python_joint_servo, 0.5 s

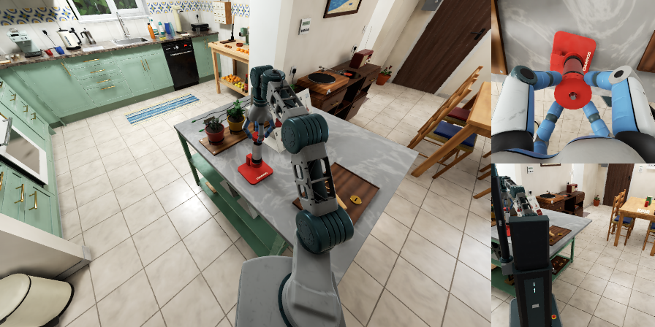R joints 10 -34 37 50 -5 93 -162, 651 171 271, 0 0 -100, -98 -18 0, 53, tips 0 -37 157, 36 0 157, 0 36 157, -36 0 157. Torso joints 582. Base. Camera 19 171 753, 67 7 -74, 10 -100 0
arm.servo_j([0.171, -0.596, 0.648, 0.869, -0.082, 1.624, -2.819])
arm.gripper.move(0.053)
arm.move_thumb(0.000, -0.037, 0.157)
arm.move_index(0.036, 0.000, 0.157)
arm.move_middle(0.000, 0.036, 0.157)
arm.move_ring(-0.036, 0.000, 0.157)
torso.move(0.582)
base.move(0.000, 0.000, 0.000)

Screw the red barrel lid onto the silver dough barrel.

arm.servo_j([0.304, -0.749, 0.720, 0.845, -0.180, 1.578, -2.650])
arm.gripper.move(0.038)
arm.move_thumb(0.000, -0.029, 0.155)
arm.move_index(0.024, 0.000, 0.154)
arm.move_middle(0.000, 0.024, 0.154)
arm.move_ring(-0.024, 0.000, 0.154)
